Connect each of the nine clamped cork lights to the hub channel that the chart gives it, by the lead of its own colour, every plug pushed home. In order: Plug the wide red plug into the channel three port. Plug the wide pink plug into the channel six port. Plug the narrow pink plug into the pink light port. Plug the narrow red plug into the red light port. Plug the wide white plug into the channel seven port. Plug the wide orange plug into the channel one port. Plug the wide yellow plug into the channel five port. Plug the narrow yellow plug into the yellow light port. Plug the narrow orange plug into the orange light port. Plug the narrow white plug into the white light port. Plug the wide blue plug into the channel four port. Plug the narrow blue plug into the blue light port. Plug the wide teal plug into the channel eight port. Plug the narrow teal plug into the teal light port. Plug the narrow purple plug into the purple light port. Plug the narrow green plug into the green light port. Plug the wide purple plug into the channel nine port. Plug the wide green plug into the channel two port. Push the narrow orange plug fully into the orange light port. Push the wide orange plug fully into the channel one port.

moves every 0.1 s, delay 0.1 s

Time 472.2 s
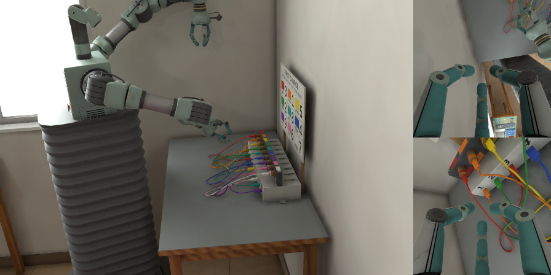C523 R512690704570561537446579471030t500477646i519511646m480512646e484628618 L490592763500600500537500407030t500523647i520489647m480489647e421548758

R504486496502463497500
R507488495502466497500
R509490495502468498500
R512492494503470498500
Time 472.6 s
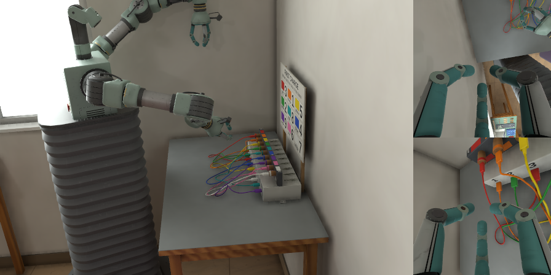C523 R513687704553558562463581455030t500477646i519511646m480512646e485619605 L490592763500600500537500407030t500523647i520489647m480489647e421548758

R514493494503471499500
R516494493503472499500
R518494493502474499500
R517495493502477499500
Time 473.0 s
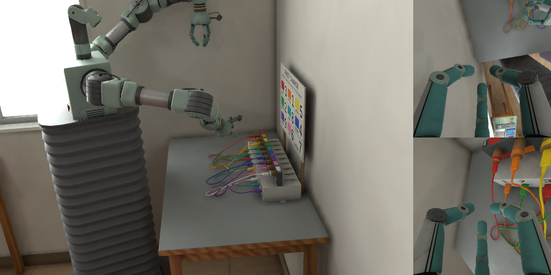C523 R518685702532556577479583449030t500477646i519511646m480512646e485614599 L490592763500600500537500407030t500523647i520489647m480489647e421548758

R516495494502480500500
R513496495501485500500
R510496496501489500500
hold
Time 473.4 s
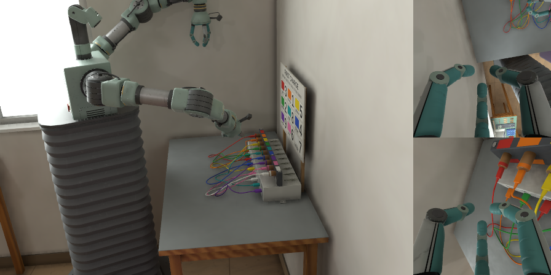C523 R523684700517554582489584447030t500477646i519511646m480512646e485613600 L490592763500600500537500407030t500523647i520489647m480489647e421548758

hold
hold
hold
hold
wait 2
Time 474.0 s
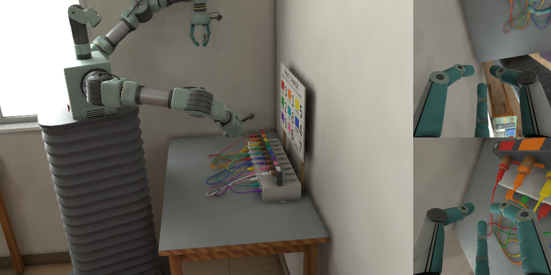C523 R524684700515554583490584447030t500477646i519511646m480512646e485613600 L490592763500600500537500407030t500523647i520489647m480489647e420548758

R499499501
hold
hold
R498498501
R498498501
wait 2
R499499491
R500499479
